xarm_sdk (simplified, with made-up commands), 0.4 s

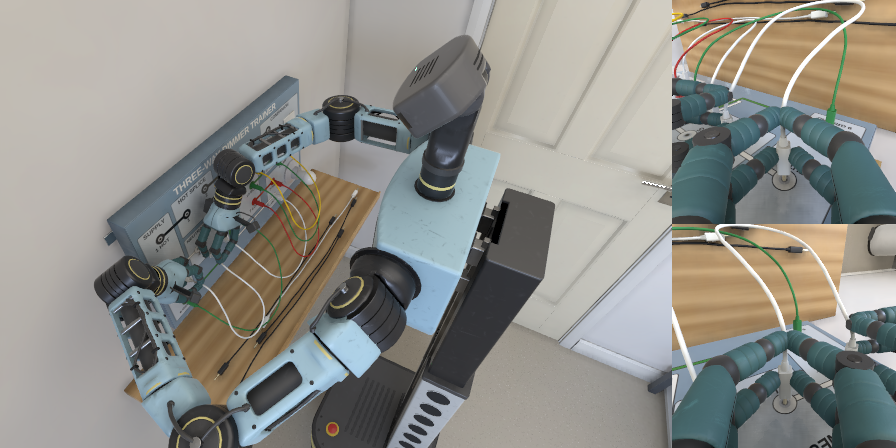R 483 118 252, 7 44 -90, 2 90 44, 0, tips 19 -2 131, 19 7 132, -19 12 131, -19 -10 131. L 485 206 251, 6 -59 -81, 0 81 -59, 0, tips 19 2 131, 19 -8 132, -19 -11 130, -19 11 131. Base. Camera 2 545 1016, 26 -62 -74, -90 -43 5
right.set_servo_cartesian([483.3, 117.8, 252.4, 153.8, 3.2, 176.9])
right.set_gripper_position(0)
right.move_thumb(18.6, -2.4, 131.0)
right.move_index(18.6, 7.2, 131.9)
right.move_middle(-18.6, 11.9, 131.1)
right.move_ring(-18.6, -10.1, 130.8)
left.set_servo_cartesian([484.6, 206.2, 251.2, -143.7, 2.8, -178.2])
left.set_gripper_position(0)
left.move_thumb(18.8, 1.9, 131.0)
left.move_index(18.6, -7.8, 131.7)
left.move_middle(-18.6, -11.2, 130.5)
left.move_ring(-18.6, 10.9, 130.6)
base.move(0.0, 0.0, 0.0)

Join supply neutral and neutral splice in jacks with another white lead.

right.set_servo_cartesian([497.7, 117.6, 251.7, 153.8, 3.2, 176.8])
right.move_thumb(18.5, 25.2, 111.0)
right.move_index(18.6, -34.6, 98.7)
right.move_middle(-18.6, -26.8, 102.2)
right.move_ring(-18.6, 27.7, 101.9)
left.set_servo_cartesian([498.8, 205.9, 251.1, -143.7, 2.9, -178.2])
left.move_thumb(18.8, -25.8, 111.0)
left.move_index(18.6, 34.2, 98.7)
left.move_middle(-18.6, 26.4, 102.6)
left.move_ring(-18.6, -27.0, 102.6)
